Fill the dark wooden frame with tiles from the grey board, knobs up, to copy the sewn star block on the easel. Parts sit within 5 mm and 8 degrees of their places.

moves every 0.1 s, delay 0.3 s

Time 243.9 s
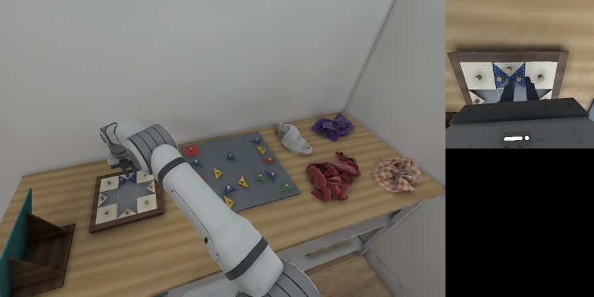C544 R400684398500600500593500536022e459588339

R550498501500509500500
R554499502500510500500
R555500503500510500500
R554499502500510500500
R554499501500510499500
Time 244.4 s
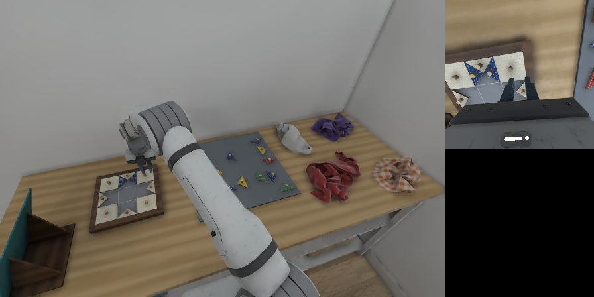C544 R420680399500600500598500521022e469573339

R554499502500510499500
R555500502500510500500
R555500502499510500500
R554499502499509500500
R554500502500509499500
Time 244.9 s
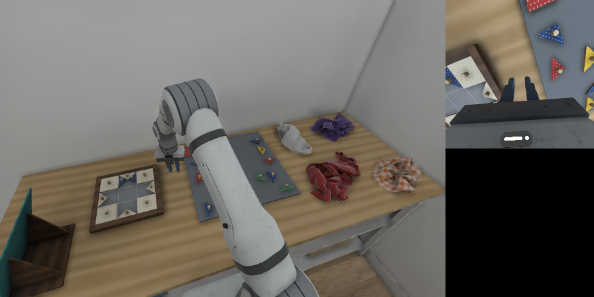C544 R450680401500600501600500502022e484561340

R554500502500510499500
R554500502500510500500
R555500502500510500500
R555500502500510499500
R554499502500510499500
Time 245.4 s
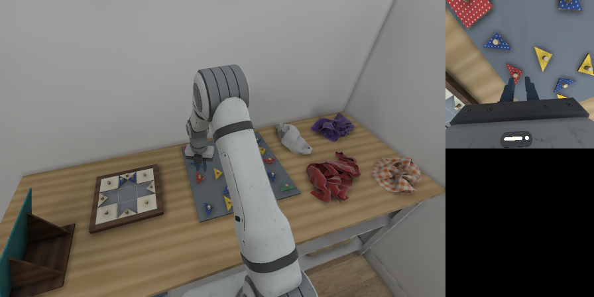C544 R479680402500600500599500483022e500554342

R554499502500510500500
R554500502500509500500
R554500502500509499500
R554500503500510499500
R554501502500510500500
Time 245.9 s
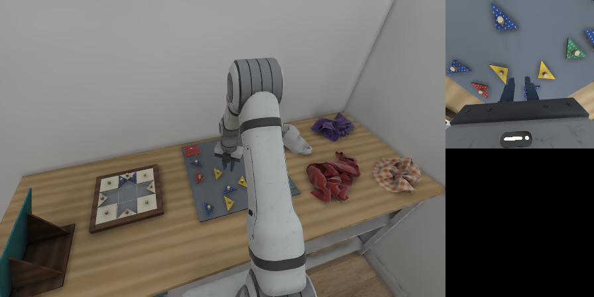C544 R509680403499600500594501465022e516551343

R555503502500510500500
R553505502500510499500
R551508502500510499500
R544510502500509500500
R534511502500509500500
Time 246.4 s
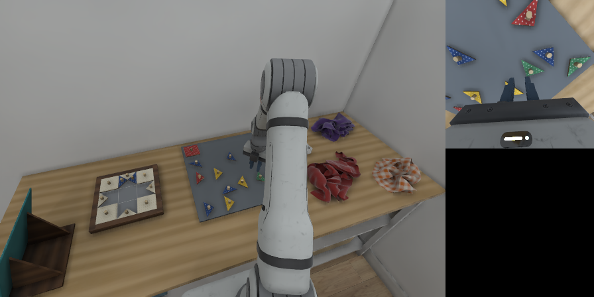C544 R538681405499600500586501449022e532552344

R521510500500507499500
R510507500500504499500
R503504500
hold
hold
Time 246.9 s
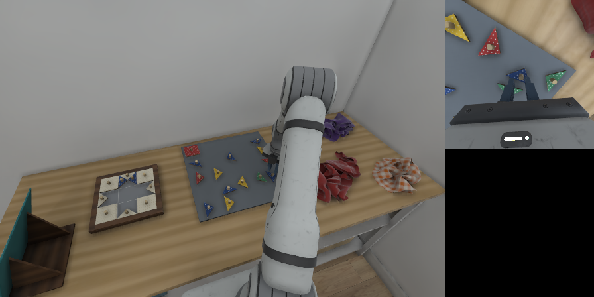C544 R557686405500600500577500436022e544557347

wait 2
R500503499
R500507499
R500510499
R500510500
R500509500
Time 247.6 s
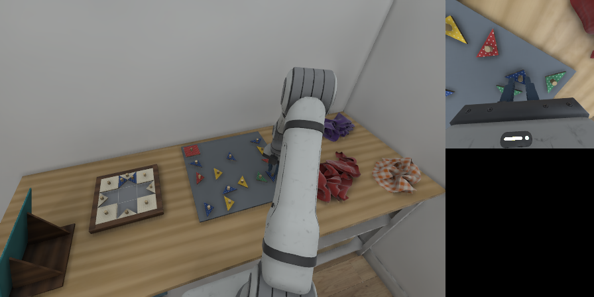C544 R557687405500600500577500436022e544558347

R500506500
R500503499
hold
hold
hold
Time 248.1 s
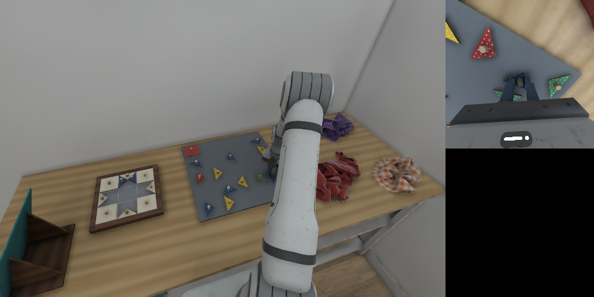C544 R557692405500600500577500436022e545561349

R500499500500500500478
hold
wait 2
R500500500
hold
R500498500
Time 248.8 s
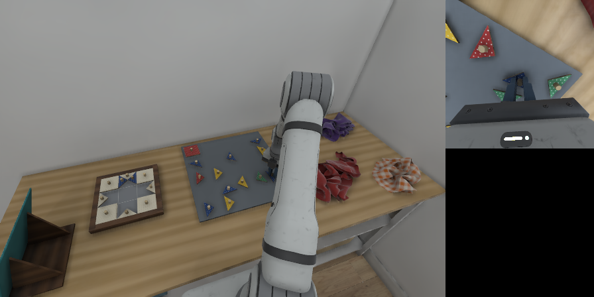C544 R557692405500600500577500436011e545560350

R500494500
R499488500
R496482499500498500500
R488479497500495500500
R477479495500491500500
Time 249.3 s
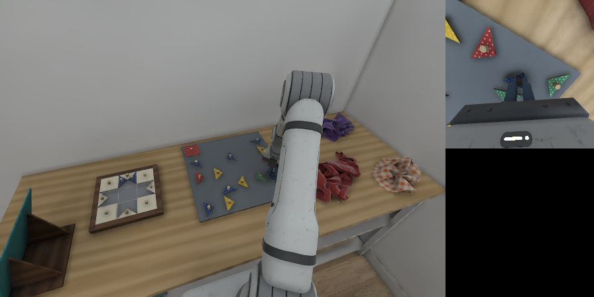C544 R557691405500600500577500436011e545560349

R465482493500489500500
R455488491500488500500
R449494489500488500500
R447498488500488500500
R447499489500488501500
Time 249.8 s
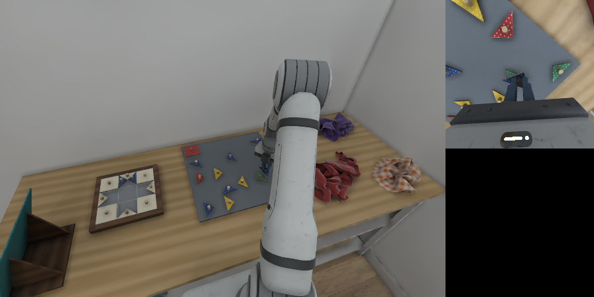C544 R545681403500600500585500447011e538552344

R447499489500488501500
R447500489500488501500
R447500489500488500500
R447500488499488500500
R447500488499488501500
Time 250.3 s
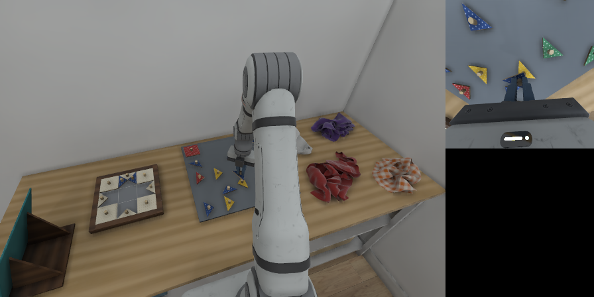C544 R516680396500600500595500467011e523547340

R447500489500488501500
R447500489500487500500
R447499489500487500500
R447500489500488501500
R448500489500488501500
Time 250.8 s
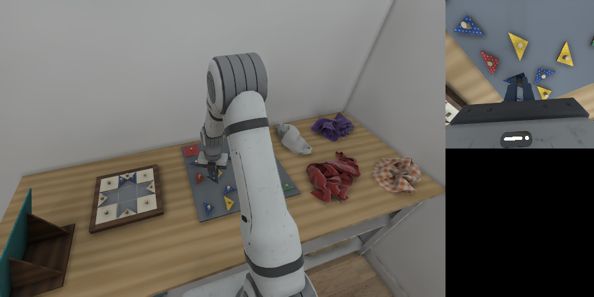C544 R488680390500600500599500490011e507547337

R447500488500488500500
R447499489500488500500
R447500489500488501500
R447500489500488501500
R447500489500488500500
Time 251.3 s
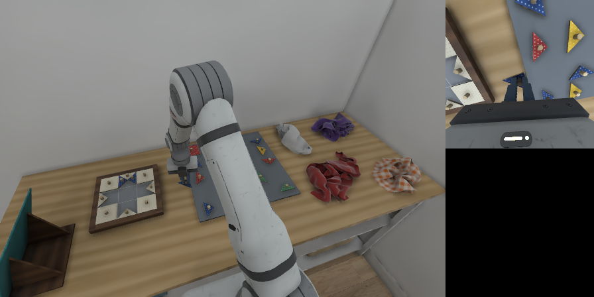C544 R459680384501600500599499513011e491550333

R447500489500488500500
R447500488500488501500
R447499488500488501500
R447500489500488500500
R447501489500488500500
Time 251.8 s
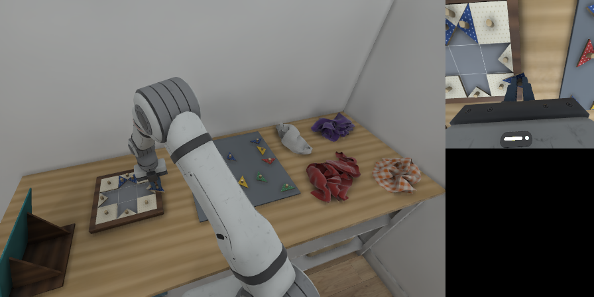C544 R430680378501600500594499535011e476556329

R448502489500488501500
R449504489500488501500
R450506490500488500500
R456508491500488500500
R467508493500489501500
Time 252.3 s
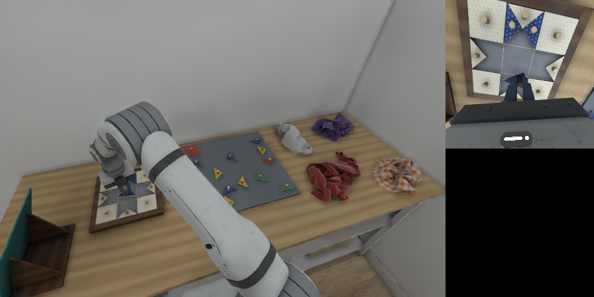C544 R404680372500600500584500554011e461566325

R480507495500491501500
R491505498500495500500
R497503500500498500500
hold
hold
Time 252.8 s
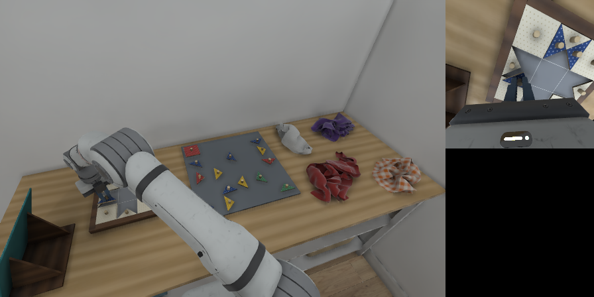C544 R383684368500600500571500571011e451579323

R500503500500499500500
R500507500
R500509499
R500508499
R500506499
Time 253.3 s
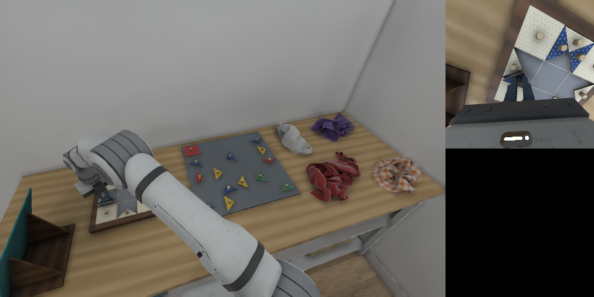C544 R383685368500600500570500572011e450581323

R500504500
R499503499
R499503499
hold
hold
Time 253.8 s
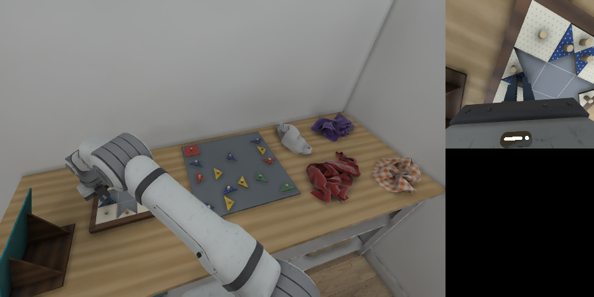C544 R383689368500600500569500572011e449583323

R500500500500500500511
hold
hold
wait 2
R500497500
R500493500
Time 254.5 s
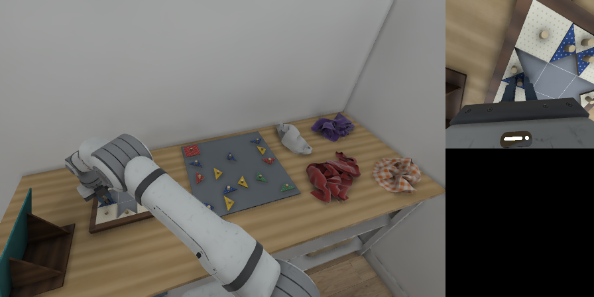C544 R382690368500600500569500572021e449584323

R500487499
R501484500
R505483503500502500500
R512485506500504500500
R523488512500506500500
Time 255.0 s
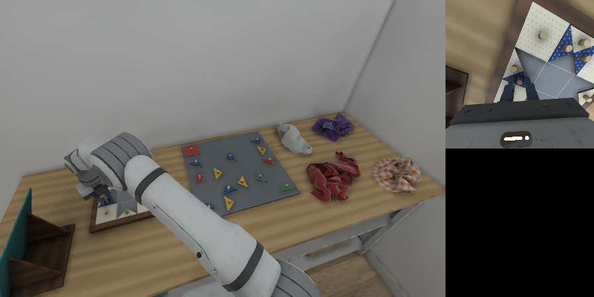C544 R382688368500600500569500572022e449582323

R533492517500507500500
R541496522500508500500
R545499524500508500500
R547500525500508500500
R547499525500507500500
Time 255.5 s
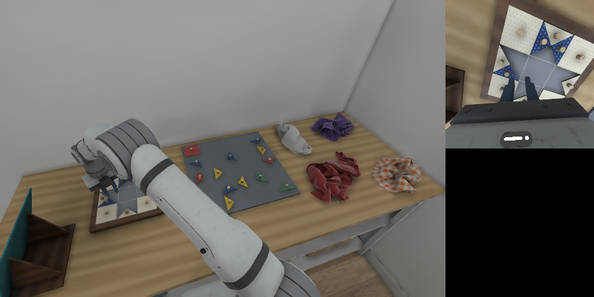C544 R392680372500600500575500566022e455574325

R547499524500507500500
R547499524500508500500
R547500525500508499500
R547500525500507499500
R547500524500507500500
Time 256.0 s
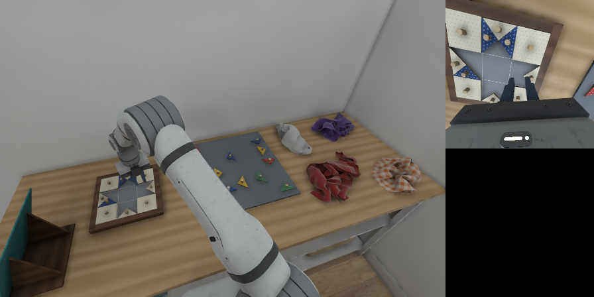C544 R417680386499600500584501555022e468565332

R547499525500508500500
R547499525500508499500
R547500525500507499500
R547500524500507500500
R547500524501508500500
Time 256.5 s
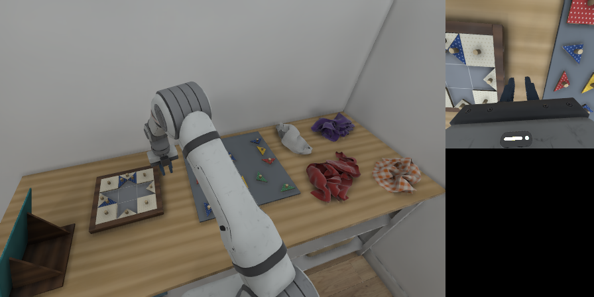C544 R442680399499600500591501542022e482562340

R547500525501508500500
R547500525500508500500
R547500525500508499500
R547500525500507499500
R546501524500507500500
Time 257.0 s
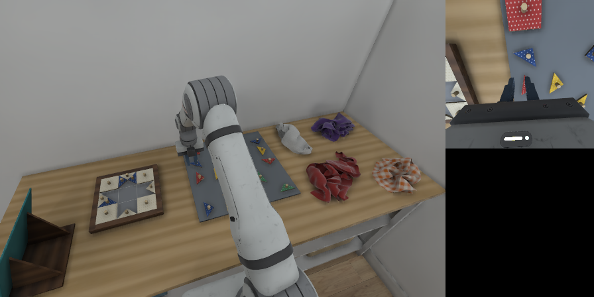C544 R465680411500600500595500530022e495562347

R546504524500508500500
R545507524500508500500
R542510522500507499500
R534511518501507499500
R524510512501507500500
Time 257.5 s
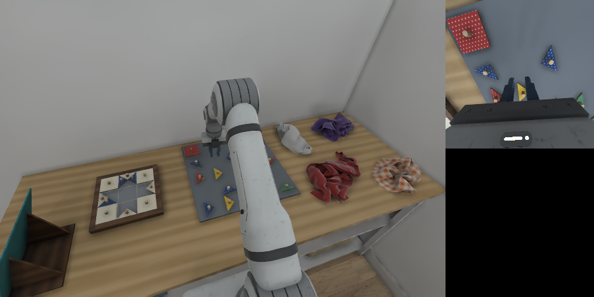C544 R493681426499600500599501514022e509566354

R513507507
R505505503500502500500
R501503500
hold
R500499500
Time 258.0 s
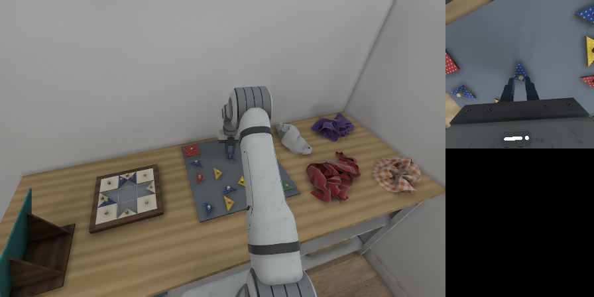C544 R508686435500600500600500503022e518574359

hold
R499500500
R500504500
R500507500
R500510500
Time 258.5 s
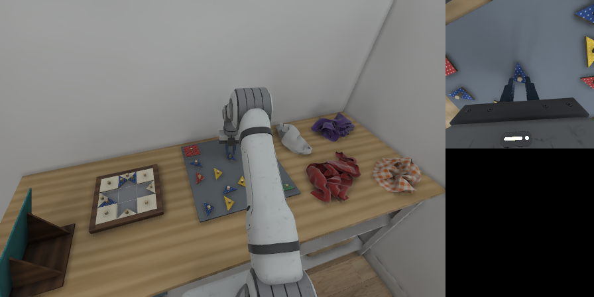C544 R509687435500600500600500502022e518574360

R500510500
R500508500
R501506500
hold
hold
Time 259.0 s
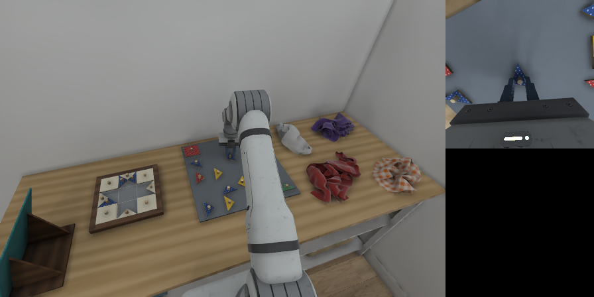C544 R509691435500600500600500502022e517577361

hold
R500500500500500500478
hold
hold
hold
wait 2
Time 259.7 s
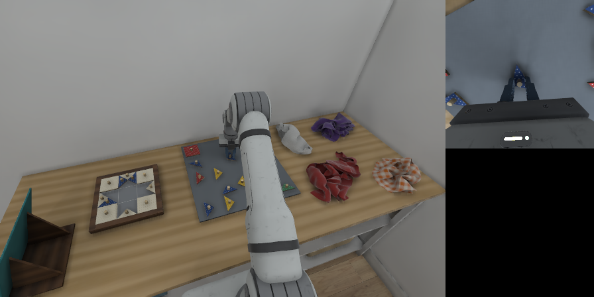C544 R509692435500600500600500502021e518578361

R500497499
R500493499
R498487499500499500500
R496482499500497500500
R489478496500494500500
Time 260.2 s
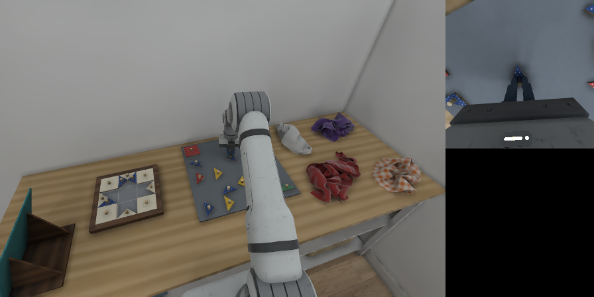C544 R509692435500600500600500502011e518578361

R479478490500490500500
R468482485500488500500
R458488482500487500500
R453494480499486500500
R451497479499486500500
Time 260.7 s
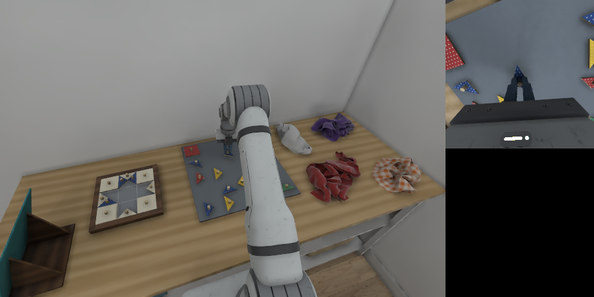C544 R506684434500600500600500508011e515571357

R451499478500486500500
R451500478500486500500
R450499478500486500500
R450500478500486500500
R451500478500486500500
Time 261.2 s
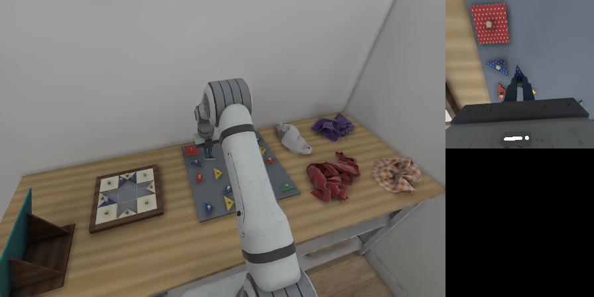C544 R480679422500600500593500536011e502565351

R451500479500486501500
R451500479500486501500
R451500478500486500500
R451499478500486500500
R450499479500486500500
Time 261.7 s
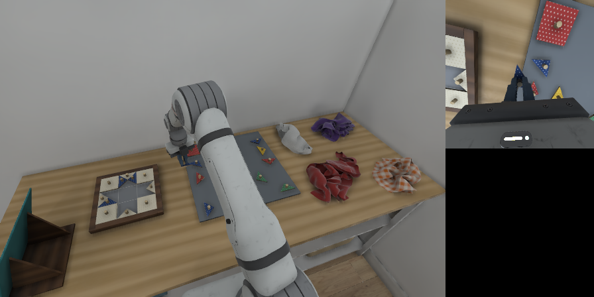C544 R453679410500600500581500559011e487564345

R450500479499486500500
R451500478499486500500
R451500478500486501500
R451500478500486501500
R450501479500487501500
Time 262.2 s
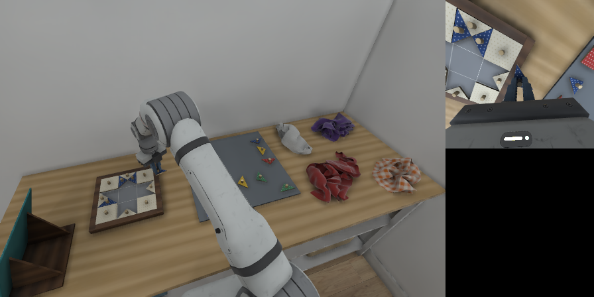C544 R428679400501600500564499577011e473568339

R450502479500487500500
R452504479500486500500
R454506480500486500500
R460508483500486501500
R470508486500487501500
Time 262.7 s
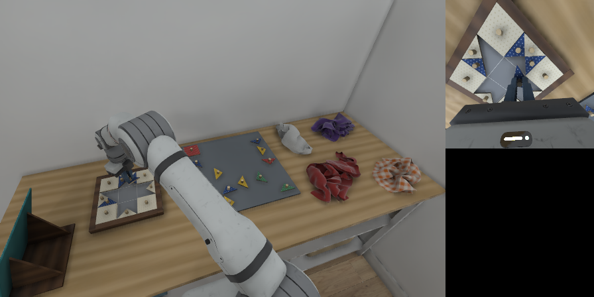C544 R399680387500600500540500592011e459577332

R481506491500490501500
R491504496500494500500
R497503499
hold
hold
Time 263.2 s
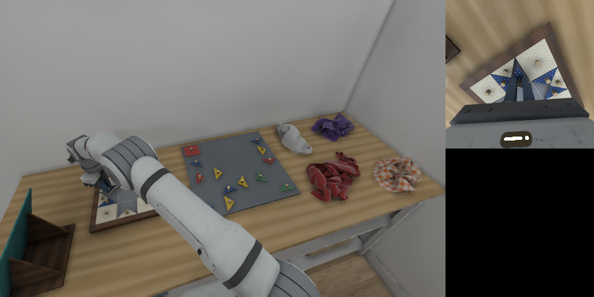C544 R381683379500600500518500598011e450589328

hold
hold
R500503500
R500507500
R500509500
R500508500
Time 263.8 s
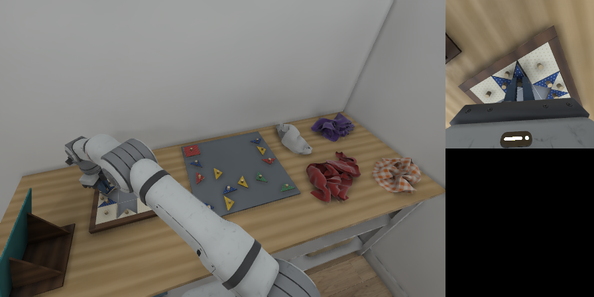C544 R379684378500600500515500599011e449591328

R500506500
R500504500
R499503500
R499503500
R499502500
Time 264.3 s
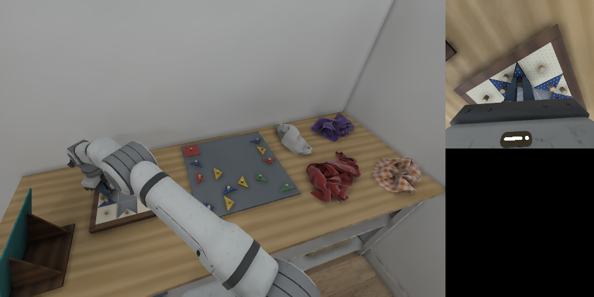C544 R379688378500600500515500599011e448593328

hold
hold
R500499500500500500511
hold
hold
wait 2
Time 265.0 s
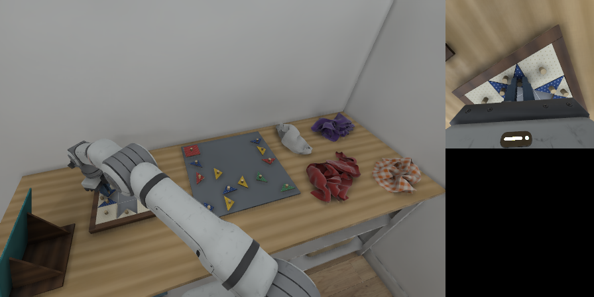C544 R379690378500600500515500599011e448595328

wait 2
R500497500
R500493500
R500488500
R501484500500501500500
R506483502500504501500
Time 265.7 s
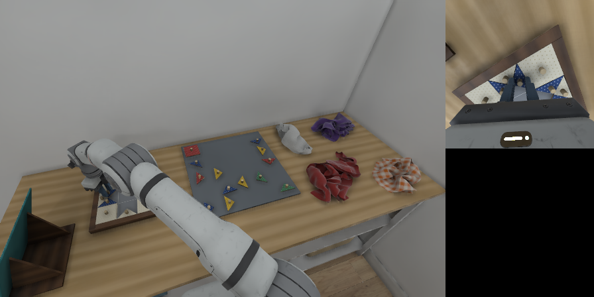C544 R379689378500600500515500599022e448594328

R513484506500508501500
R524488513501512501500
R535493518500514501500
R543496522500514501500
R548498525500515501500
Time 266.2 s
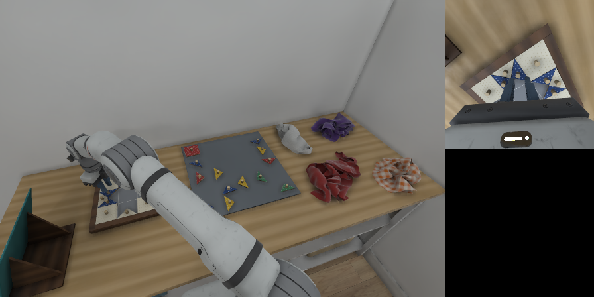C544 R380682379499600500519500598022e451587328

R550499526501515501500
R550500526501515501500
R550500525501514500500
R549499525500514500500
R550499526500515501500
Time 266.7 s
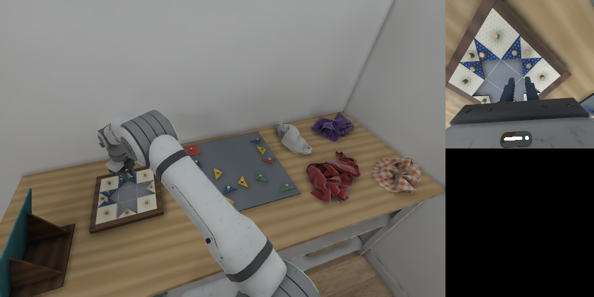C544 R404679392497600501547500588022e463575334

R550499526501515501500
R550500526501515500500
R550500526501515500500
R550500526501515500500
R550500526501514501500
